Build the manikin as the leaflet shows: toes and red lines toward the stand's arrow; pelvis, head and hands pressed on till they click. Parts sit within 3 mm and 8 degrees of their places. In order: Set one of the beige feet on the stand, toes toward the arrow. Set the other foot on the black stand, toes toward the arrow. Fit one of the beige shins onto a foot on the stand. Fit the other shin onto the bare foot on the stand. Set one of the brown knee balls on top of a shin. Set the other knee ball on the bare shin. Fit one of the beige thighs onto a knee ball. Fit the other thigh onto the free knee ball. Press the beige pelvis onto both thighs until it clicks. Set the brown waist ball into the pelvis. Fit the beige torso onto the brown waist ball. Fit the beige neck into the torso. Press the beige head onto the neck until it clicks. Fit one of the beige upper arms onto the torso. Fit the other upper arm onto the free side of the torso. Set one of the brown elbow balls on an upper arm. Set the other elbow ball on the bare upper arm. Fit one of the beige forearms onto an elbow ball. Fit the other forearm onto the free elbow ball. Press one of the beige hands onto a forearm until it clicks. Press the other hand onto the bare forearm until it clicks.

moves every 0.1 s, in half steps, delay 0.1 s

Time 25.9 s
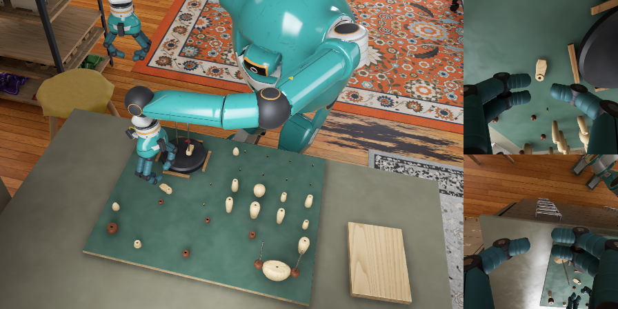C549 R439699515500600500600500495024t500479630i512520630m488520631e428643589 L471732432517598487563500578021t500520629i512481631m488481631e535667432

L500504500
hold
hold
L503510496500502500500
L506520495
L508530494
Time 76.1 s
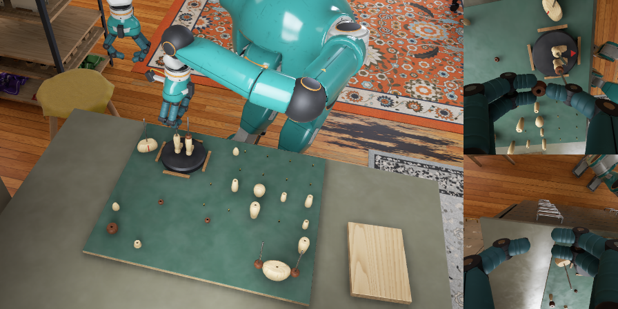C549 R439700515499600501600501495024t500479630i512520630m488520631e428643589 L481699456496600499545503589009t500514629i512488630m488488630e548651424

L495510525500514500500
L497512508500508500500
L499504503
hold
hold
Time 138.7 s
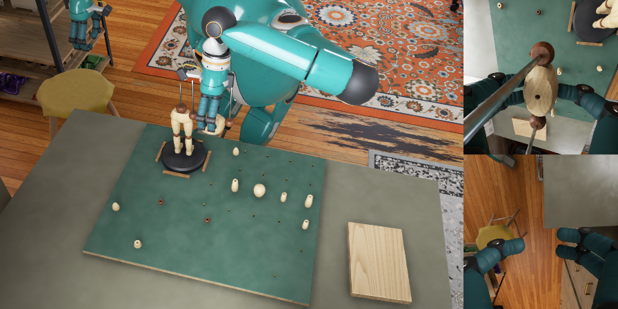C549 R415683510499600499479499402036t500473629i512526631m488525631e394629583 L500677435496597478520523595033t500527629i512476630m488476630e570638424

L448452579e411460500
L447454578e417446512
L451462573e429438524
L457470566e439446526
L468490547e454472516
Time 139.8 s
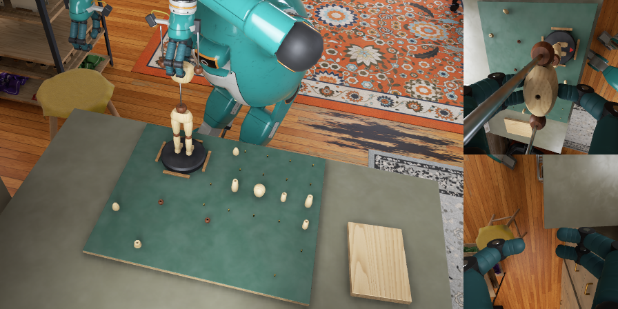C549 R415683510499600499479499402036t500473629i512526631m488525631e394629583 L483667460496597478520523595033t500527629i512476630m488476630e544623429

L498504501503498501500
L496506500
L496508500503500501500
L497510499
L500508500501500502500
L500506500
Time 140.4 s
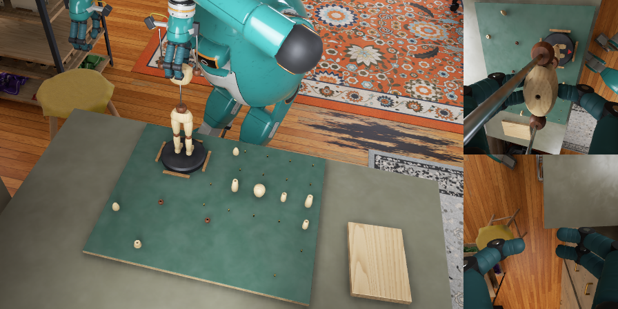C549 R415683510499600499479499402036t500473629i512526631m488525631e394629583 L483668460495598480520521596033t500527629i512476630m488476630e544624428

L500506500
L500508500
L500508500
L500508500
L500506500
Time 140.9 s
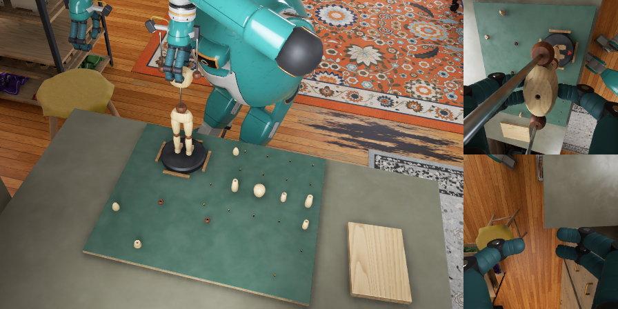C549 R415683510499600499479499402036t500473629i512526631m488525631e394629583 L483671460495598480519521596033t500527629i512476630m488476630e545625427

hold
hold
hold
L500506500
L500518500
L500532500
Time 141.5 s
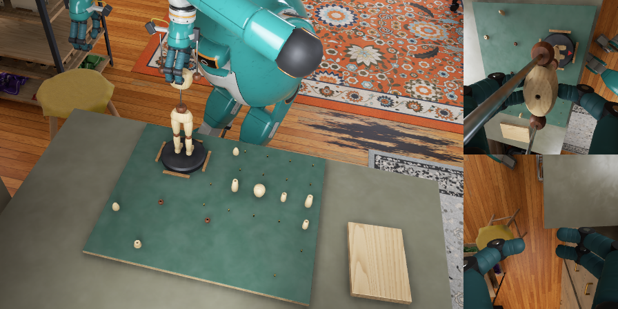C549 R415683510499600499479499402036t500473629i512526631m488525631e394629583 L483672460494598480519521596033t500527629i512476630m488476630e544626427

L500544500
L500548500
L500546500
L501538502
L501528502
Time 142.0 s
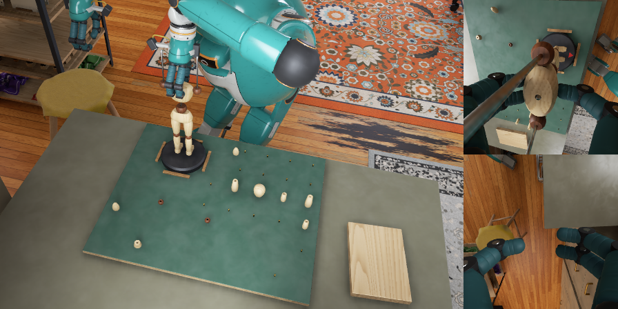C549 R415683510499600499479499402036t500473629i512526631m488525631e394629583 L483684460495598480520521596033t500527629i512476630m488476630e543632425

L500518500
hold
hold
hold
Lt500498499i500502499m500502499
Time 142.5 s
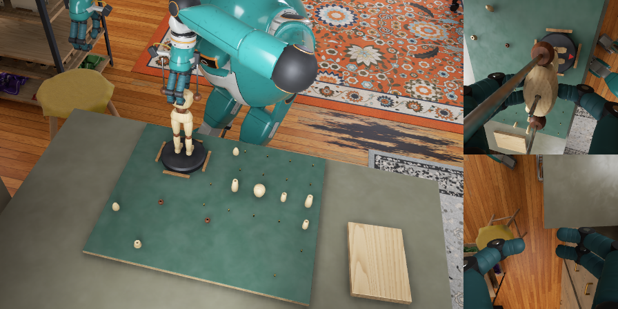C549 R415683510499600499479499402036t500473629i512526631m488525631e394629583 L483688460495598480519521596033t500527629i512476630m488476630e543633424

L500496500t500499500i500501500m500501500
L500490500t500502500i500498500m500498500
L500482500t500503500i500497500m500497500
L500466500t500504500i500496500m500496500
L498450501t500502500i500496500
L500438500
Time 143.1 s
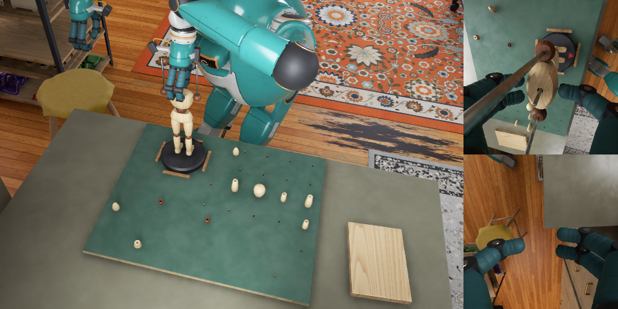C549 R415683510499600499479499402036t500473629i512526631m488525631e394629583 L483682460495598480519521596041t500530630i512473630m488472631e544630425

L500430500m500498500e503470514
L500418500m500499500e503464519
L498410496e505456524
L492426475502492499500e512462521
L484458450504486500500e511484508
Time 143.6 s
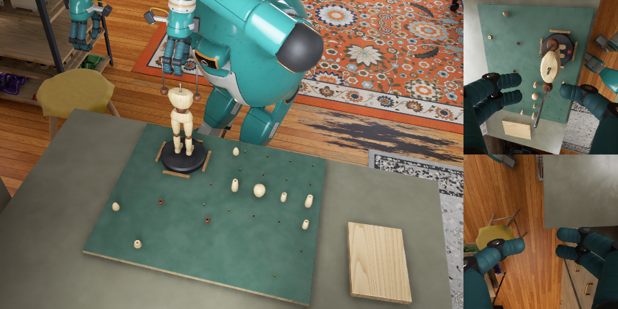C549 R415683510499600499479499402036t500473629i512526631m488525631e394629583 L482660459495598480519521596043t500531630i512471631m488471631e546620430

L477502427505484502500
L474538412505482502500
L474554410505482502500
L473556415505484502500
L473560415505484502500
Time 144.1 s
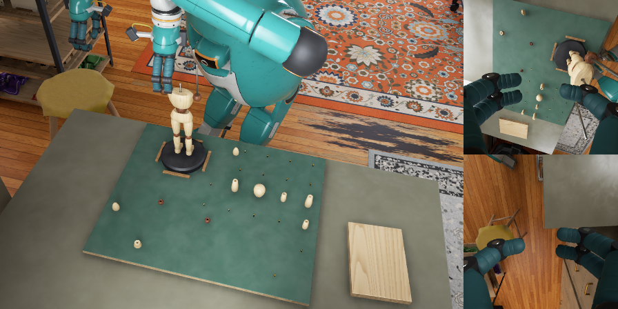C549 R415683510499600499479499402036t500473629i512526631m488525631e394629583 L476664440497599485504515599043t500531630i512470631m488471631e547626427

L474564417505482502500e496530487
L475564419505482502500
L476564420505482502500
L476570420504482500500
L476568425503482501500
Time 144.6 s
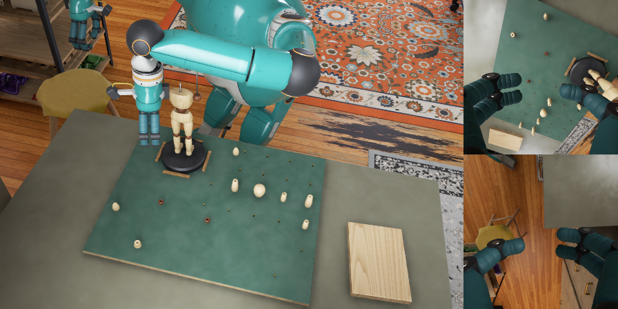C549 R415683510499600499479499402036t500473629i512526631m488525631e394629583 L469684415499600491486508599043t500531630i512470631m488471631e543638422

L477572427503482501500
L478576428504482500500
L480580432505482502500
L481582438505482502500
L483590448504482500500
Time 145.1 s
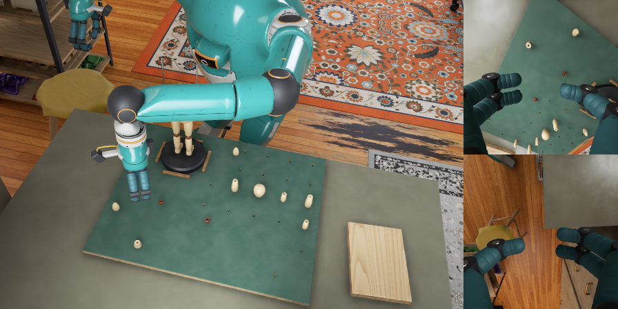C549 R415683510499600499479499402036t500473629i512526631m488525631e394629583 L463705395500600496469504595043t500531630i512470631m488471631e533650421

L487592460504484498500
L491588473502486499500
L496580487503488501500
L497564495503490501500
L499544498500494500500
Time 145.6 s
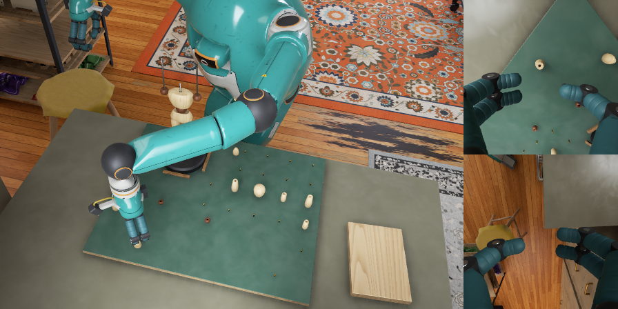C549 R415683510499600499479499402036t500473629i512526631m488525631e394629583 L461729387501600500456500590043t500531630i512470631m488471631e525663422

L500522500
L501508502
hold
hold
Lt500495500i500504500m500504500
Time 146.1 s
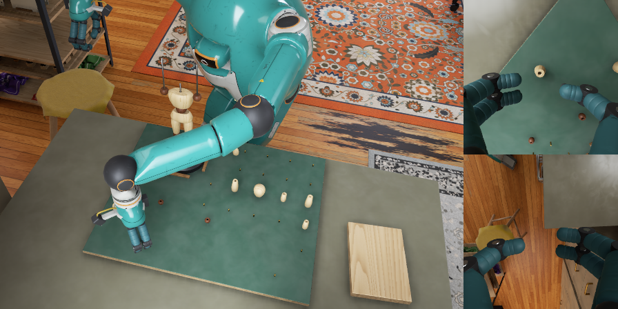C549 R415683510499600499479499402036t500473629i512526631m488525631e394629583 L461733387501600500454501589043t500531630i512470631m488471631e525664422

Lt500488500i500512500m500512500
Lt500498499i500501499m500501499
Lt500500499i500502500m500502500
Lt500499500i500505500m500505500
Lt500498500i500504500m500505500
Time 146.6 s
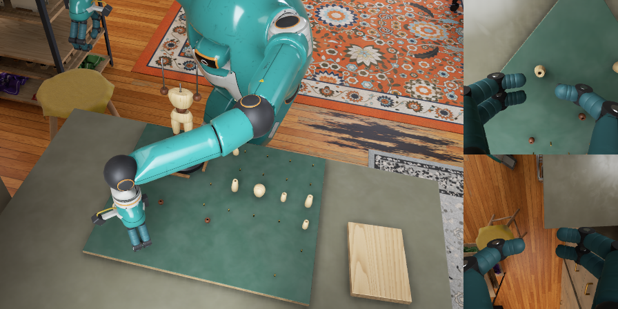C549 R415683510499600499479499402036t500473629i512526631m488525631e394629583 L461733387501600500454501589031t500525629i512477630m488477631e525664422

Lt500496500i500505500m500505500
Lt500496500
hold
Lt500501500
Lt500499499i500502499m500503499
Lt500501500i500501500m500501500
Lt500497499i500502499m500502499
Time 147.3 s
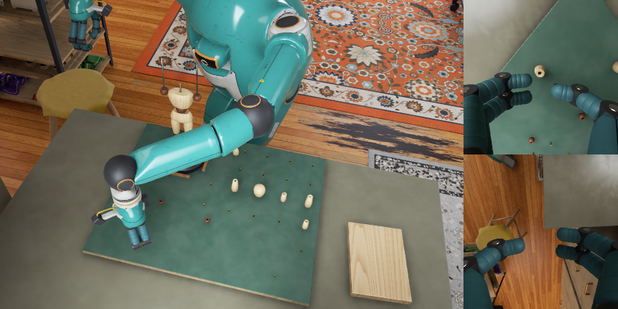C549 R415683510499600499479499402036t500473629i512526631m488525631e394629583 L461733387501600500454501589019t500520629i512483630m488483630e525664422

Lt500498501i500500501m500499501
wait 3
L499510498
L499522498501500502500
L499532498
L499536498
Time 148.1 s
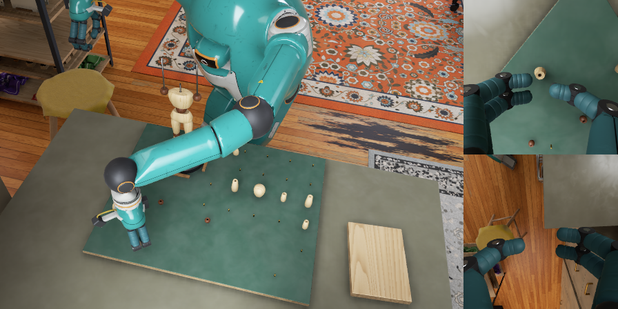C549 R415683510499600499479499402036t500473629i512526631m488525631e394629583 L461735387501600500454500589019t500519630i512483631m488483631e525665422

L500536500
L500532500
L500526500
L500518500
L500508500
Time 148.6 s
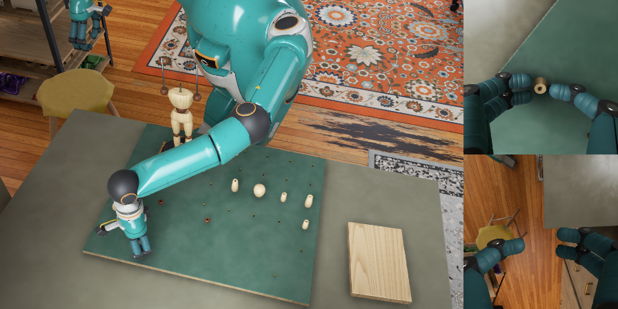C549 R415683510499600499479499402036t500473629i512526631m488525631e394629583 L461745387501600500454500589019t500519630i512483631m488483631e524670423

hold
hold
L500500500t500495500i500505500m500505500
hold
Li500505500m500505500
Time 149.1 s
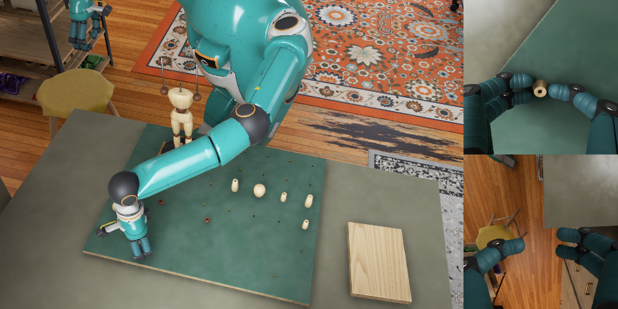C549 R415683510499600499479499402036t500473629i512526631m488525631e394629583 L461745387501600500454500589012t500515630i512486631m488486631e524671423

Lt500496500i500505500m500505500
Lt500501499i500501499m500501499
Lt500499498i500502498m500502498
Lt500497497i500503497m500503497
Lt500496497m500504498
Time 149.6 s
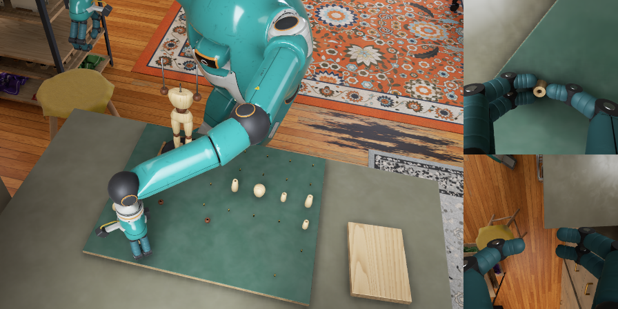C549 R415683510499600499479499402036t500473629i512526631m488525631e394629583 L461745387501600500454500589009t500514629i512488630m488487630e524671423

hold
Lt500496499i500504498m500505498
hold
Lt500497500
hold
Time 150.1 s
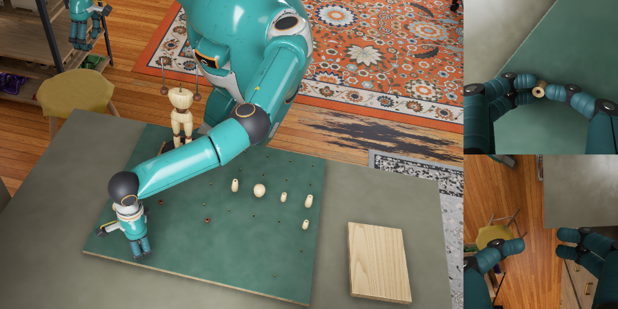C549 R415683510499600499479499402036t500473629i512526631m488525631e394629583 L461745387501600500454500589008t500513628i512488630m488487631e524671423

L500498500
L500494500
L500484500
L500470500500502500500
L498454501498508501500
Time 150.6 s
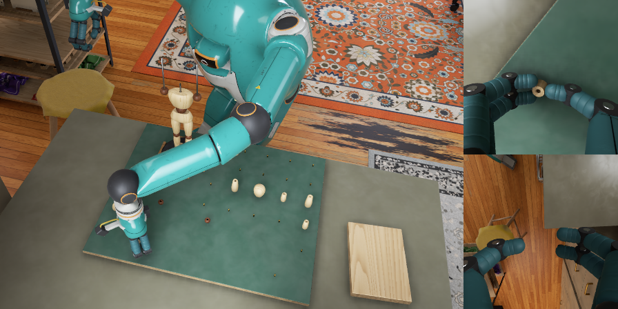C549 R415683510499600499479499402036t500473629i512526631m488525631e394629583 L461741387501600500455500589008t500513629i512489630m488488631e524669422

L500438504498512501500
L504422513500518500500
L509412527500522500500
L512410539498526501500
L516416550498526501500
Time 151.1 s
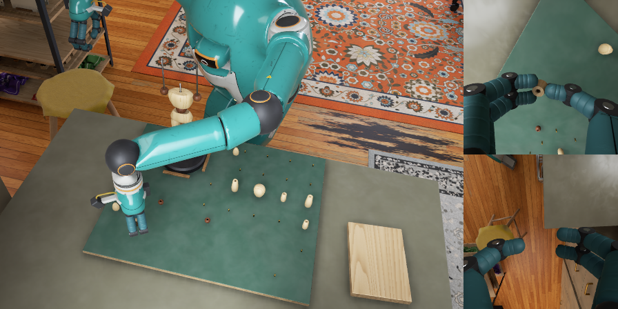C549 R415683510499600499479499402036t500473629i512526631m488525631e394629583 L462720393500600499472501596008t500513629i512489630m488488631e532657420

L519422560499526498500
L521426565499528498500e536454500
L523430569500528500500
L524434575500528500500
L525438577499528498500
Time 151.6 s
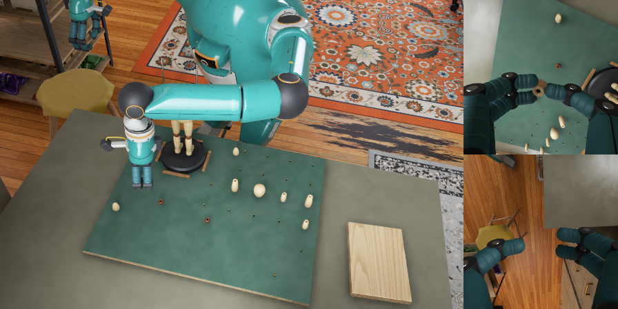C549 R415683510499600499479499402036t500473629i512526631m488525631e394629583 L467702409499600497495503600008t500513629i512489630m488488631e541647420

L525440577499526498500
L524440580499526498500
L525444581499526498500
L526446583502526499500e512468510
L526446583502526499500i500503499m500505496e508466512
